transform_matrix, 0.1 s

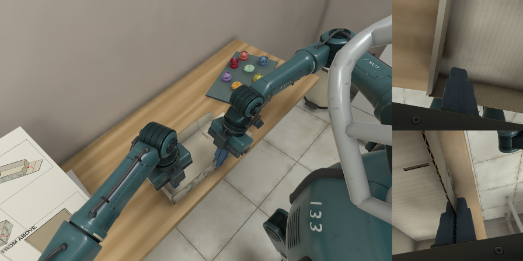R 379 -26 855, 6 43 -90, -100 6 -3, 1. L 417 108 870, 1 0 -100, -7 -100 0, 0. Base. Camera 142 222 1477, 47 -37 -80, -70 -70 -9
right matrix: -0.042 -0.997 0.057 0.379 -0.900 0.062 0.432 -0.026 -0.434 -0.033 -0.900 0.855; gripper: 0.001
left matrix: 0.998 -0.066 0.007 0.417 -0.066 -0.998 0.003 0.108 0.007 -0.004 -1.000 0.870; gripper: 0.000
base: 0.000 0.000 0.000

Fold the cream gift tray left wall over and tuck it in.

right matrix: -0.046 -0.998 0.052 0.379 -0.903 0.064 0.424 -0.027 -0.426 -0.028 -0.904 0.851; gripper: 0.000
left matrix: 0.998 -0.067 0.007 0.423 -0.067 -0.998 0.002 0.109 0.006 -0.003 -1.000 0.876
